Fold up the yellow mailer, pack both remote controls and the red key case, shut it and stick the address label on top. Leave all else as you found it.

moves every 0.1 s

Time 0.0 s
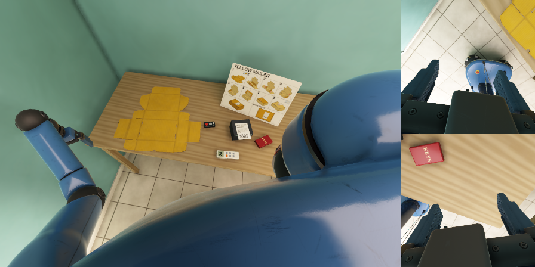C561 R640676360500600500590500543094e584633306 L368666324500600500590500543094e417632265

hold
B502503498
B506509491
B511518482
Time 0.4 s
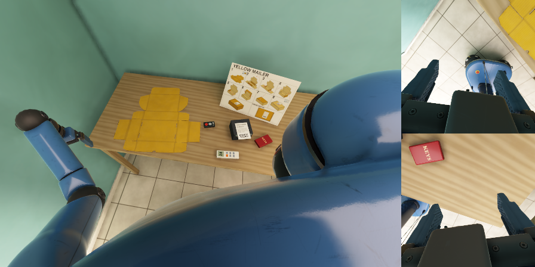C561 R640677360500600500590500543094e583634307 L368666324500600500590500543094e416632265

B516528474
B522536467
R495497500 B527543460
B531548455
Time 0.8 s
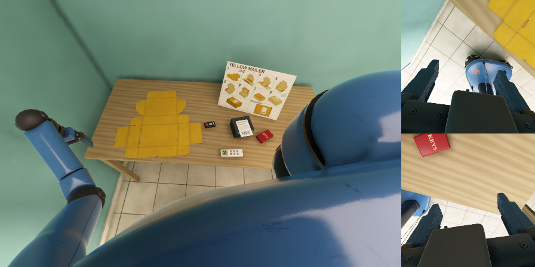C561 R640677360500600500590500543094e585633308 L368666324500600500590500543094e419632264

L498501501 B533551451
B534553448
B535554447
B535554448
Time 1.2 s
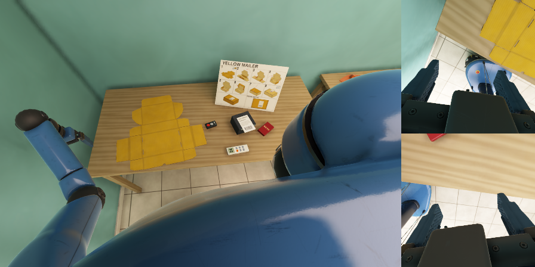C561 R640676360500600500590500543094e586633307 L368666324500600500590500543094e420632263

B534552450
B531548453
B528543458
B524538464
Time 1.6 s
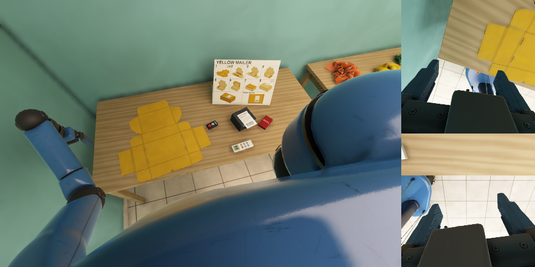C561 R641676360500600500590500543094e587633307 L369667324500600500590500543094e420632264

B519531471
B513522478
B507513487
hold
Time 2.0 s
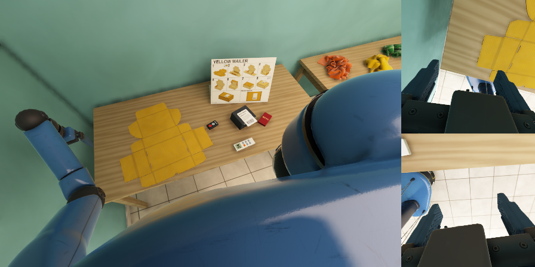C561 R641676360500600500590500543094e585633306 L369667324500600500590500543094e418632265

hold
hold
hold
hold
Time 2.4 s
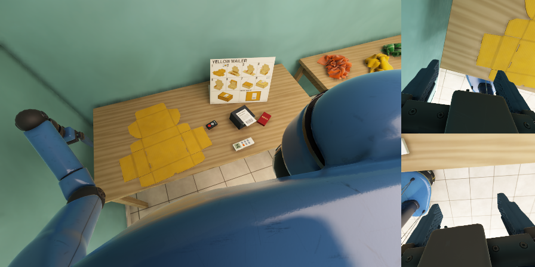C561 R640677360500600500590500543094e583634306 L368666324500600500590500543094e416632265

hold
hold
hold
hold
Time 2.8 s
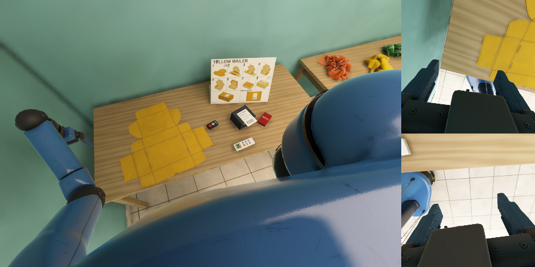C561 R641676360500600500590500543094e585633306 L368666324500600500590500543094e417632265

hold
R501501500 L501500500
R500504500e500504500 L500504500e500504500
R499510500e500511500 L499511500e500511500
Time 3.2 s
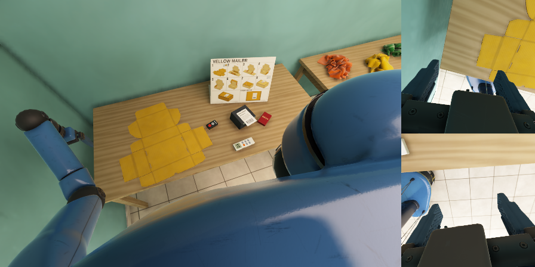C561 R640677360500600500590500543094e584633306 L368666324500600500590500543094e417631265

R499517500e500518500 L499518500e500518500
R500523500e500521500 L500523500e500521499
R500526500e499521499 L500526500e501522499
R500523500e499521499 L500523500e501521499
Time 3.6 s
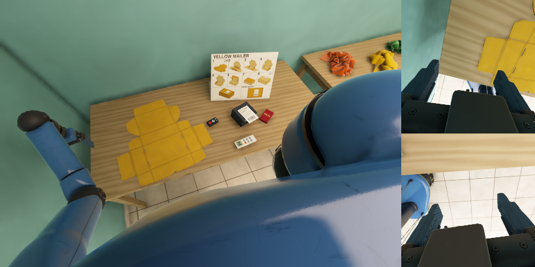C561 R640679360500600500590500543094e584633306 L368668324500600500590500543094e417631265

R500519500e500520500 L500519499e500520500
R500518499e500520500 L500518499e500520500
R500519499e500520500 L500520500e500520500
R500520500e500520500 L500521500e500520500
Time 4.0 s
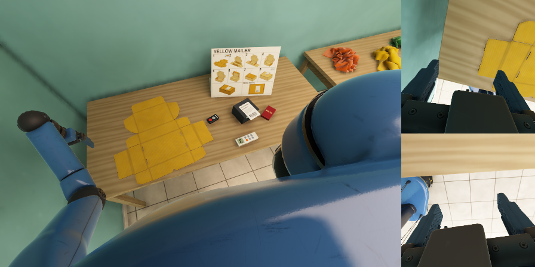C561 R640678360500600500590500543094e584633306 L368668324500600500590500543094e417631265

R500519500e500520500 L500519500e500520500
R500519500e500520500 L500519500e500520500
R500518500e500520500 L500518500e500520500
R500514500e501519501 L500513500e499519501
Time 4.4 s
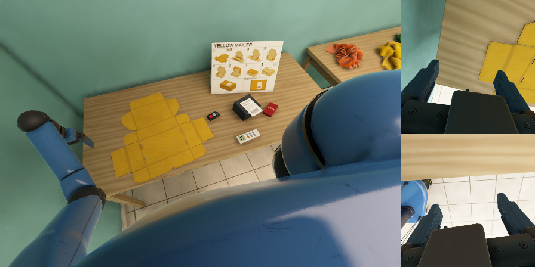C561 R640678360500600500590500543094e584633306 L368668324500600500590500543094e417631265

R500507500e501512501 L500506500e499512501
hold
hold
hold
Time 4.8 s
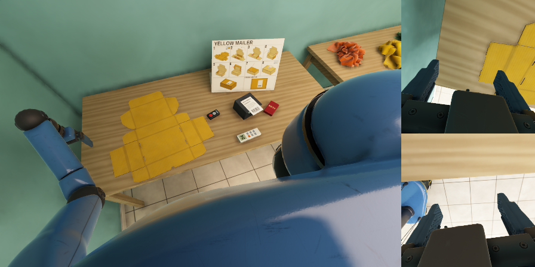C561 R640676360500600500590500543094e584633306 L368666324500600500590500543094e417632265

hold
R476502505500500500460 L515513516501500498460
R451504511500500501460 L530526532501500497460
R442505513499500501460 L535530538501500497460
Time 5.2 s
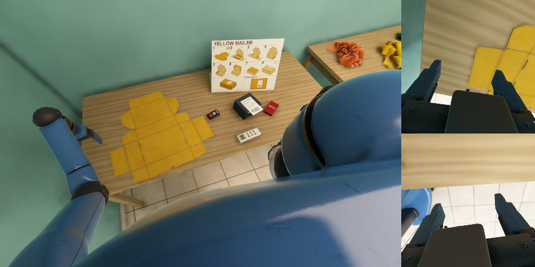C561 R627677363499600500590501543078e578637305 L377673333503600501590497543080e419632268

R443504514499500501460 L535529539502500496460
R444504513500500502461 L535529539502500496460
R444504512500500502500 L534530536502500497474
R444504512 L526538527502500497500
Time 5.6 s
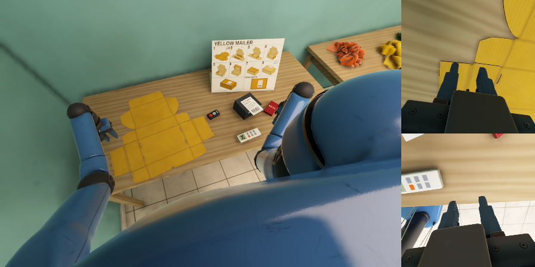C561 R601679369498600499590502543032e566641302 L392687349508600503590491542032e423628276

R443504512 L516544516502500498500
R443504513500500502500 L507529508
R443504513499500502500
R444503512 L500500500
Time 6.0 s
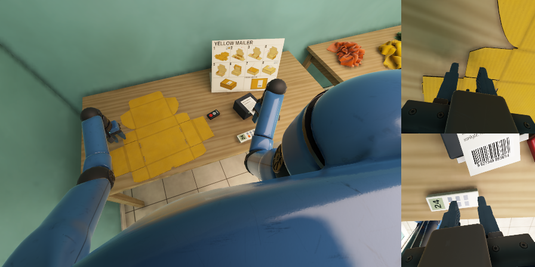C561 R576681374497600498590504543032e558643301 L395697352509599504590490542032e424625279

R445504512500500502500
R444504513
R444504513499500502500
R444504513
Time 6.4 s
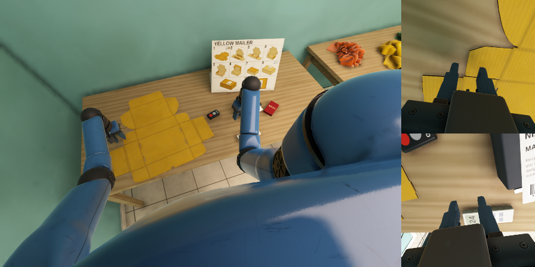C561 R551683380495600497590506543032e550643303 L394697352509599504590490542032e424626279

R444504513500500502500
R444503513
R444503513500500502500
R444503513
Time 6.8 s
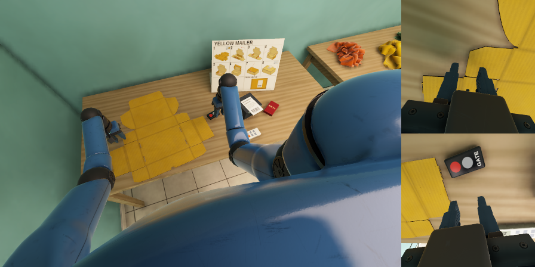C561 R526685385493600497590507543032e543640309 L394697352509599504590490542032e424626279

R444504512
R444504513500500502500
R444503513
R445503513
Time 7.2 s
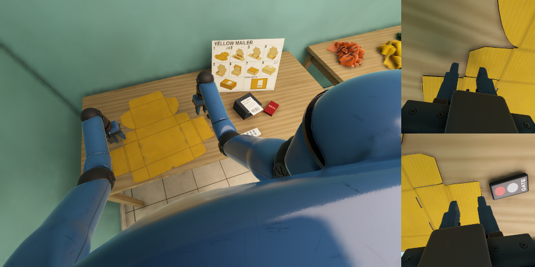C561 R501687390492600496590509543032e533635316 L394697352509599504590490542032e424626279

R447506513500500502500
R458521510
R472533506
R487524503500500501500
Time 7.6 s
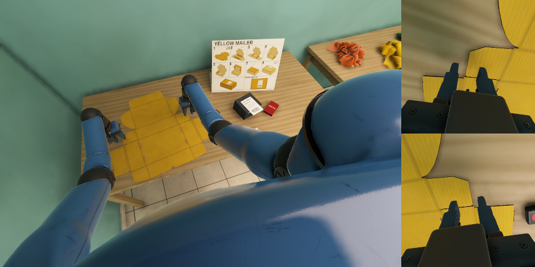C561 R484697394491599495590510543032e524627324 L395698352509599504590490542032e424626279

hold
hold
hold
hold
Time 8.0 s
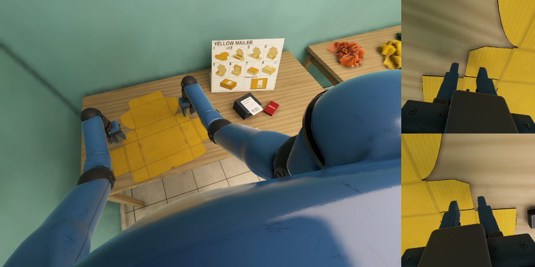C561 R484697394490599496590511542032e523627325 L394697352509599504590490542032e424626279

hold
hold
L499500501
hold
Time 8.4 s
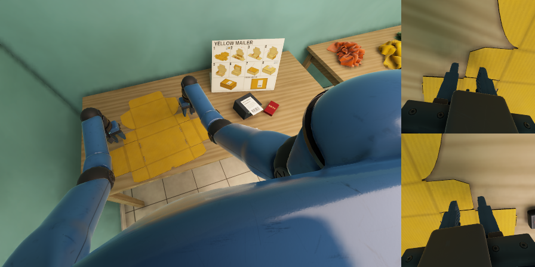C561 R484697394490599496590511542032e523627325 L394698352509599504590490542032e424626279

hold
L500499499
hold
R499505500 L502504500
R497514501500500499500 L505513502
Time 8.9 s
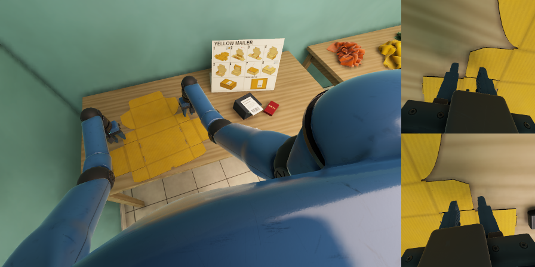C561 R484697394490599496590511542032e523626325 L394698352509599504590490542032e424626279

R496516501 L506515504
R495512500 L506512503
R494507498 L507507503
R492502496 L508502503
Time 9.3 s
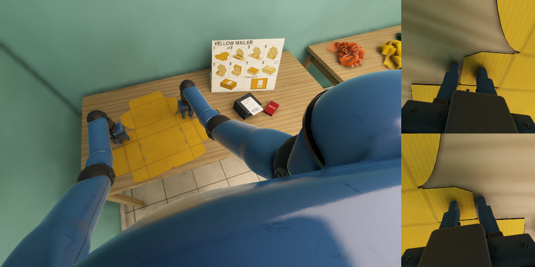C561 R482704394491600496590510542033e521624327 L397704354509599504590490542033e424624281

R493497496 L507498503
R496494498 L504494502
R496490498 L504489502
R496486498 L504486502
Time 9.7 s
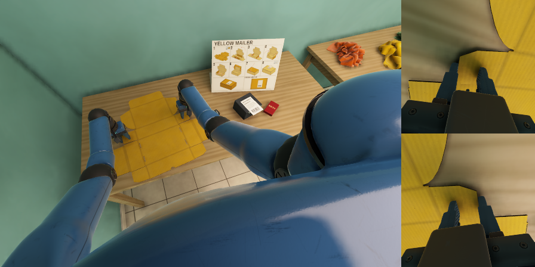C561 R481701393492600496590509542034e520625326 L399701354509600504590491543034e425625281

R494484497 L506484502
R493483496 L508483503
R491483495499500501500 L510483503
R489484494 L511484504
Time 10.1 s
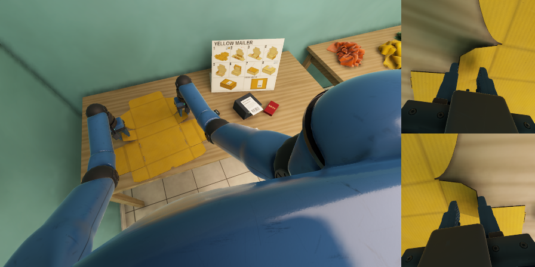C561 R478694393492600496590509542033e520626325 L401694356509600504590491543033e427626280

R494490497499500504500 L506491502503500497500
R507500503500501510500 L494500498508499493500
R515510506501501514500 L486510493511499491500
R516517506501501514500 L484517492511499492500
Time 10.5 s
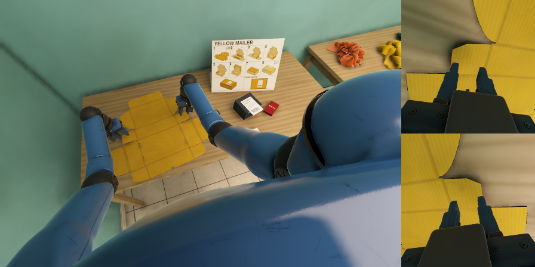C561 R480694393479598496589521542032e525629322 L399694355517598514588479542032e425629275

R512519505501502513500 L488519494510498492500
R505517503500502513500 L495516498510498492500
R498511500499501510500 L502511501507499494500
R493504496 L508504503503500497500
